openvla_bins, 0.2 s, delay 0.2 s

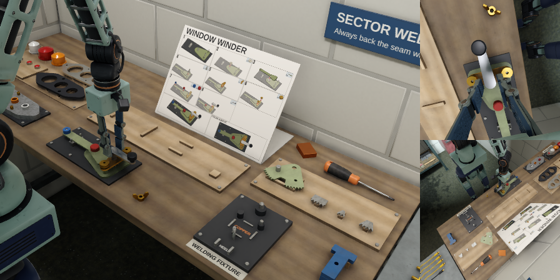R -259 15 1207, -4 82 58, -62 43 -66, 31. Base. Camera 798, 4 -82 -58

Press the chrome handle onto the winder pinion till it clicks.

126 101 112 128 128 128 132 128 128 128
